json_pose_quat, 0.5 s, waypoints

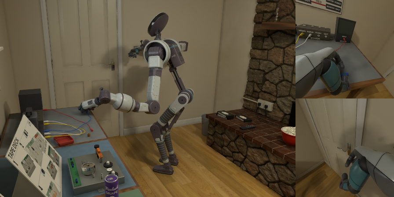R 606 -398 1113, 14 56 -82, 96 -26 -1, 14, tips 24 35 133, 26 83 135, 9 55 93. L 492 692 798, 50 -47 -73, -68 -73 1, 13, tips 24 -34 133, 26 -82 135, 8 -54 92. Base. Camera -671 2229 1446, 36 -89 -28, -93 -38 1
{"right": {"position": [0.606, -0.398, 1.113], "rotation": [0.188, -0.759, -0.577, -0.235], "gripper": 0.014, "thumb": [0.024, 0.035, 0.133], "index": [0.026, 0.083, 0.135], "middle": [0.009, 0.055, 0.093]}, "left": {"position": [0.492, 0.692, 0.798], "rotation": [0.137, 0.866, -0.337, 0.342], "gripper": 0.013, "thumb": [0.024, -0.034, 0.133], "index": [0.026, -0.082, 0.135], "middle": [0.008, -0.054, 0.092]}, "base": [0.000, 0.000, 0.000]}

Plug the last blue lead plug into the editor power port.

{"right": {"position": [0.605, -0.398, 1.114], "rotation": [0.188, -0.759, -0.577, -0.236]}, "left": {"position": [0.495, 0.690, 0.775], "rotation": [0.136, 0.866, -0.337, 0.343], "index": [0.025, -0.082, 0.135], "middle": [0.009, -0.054, 0.092]}}
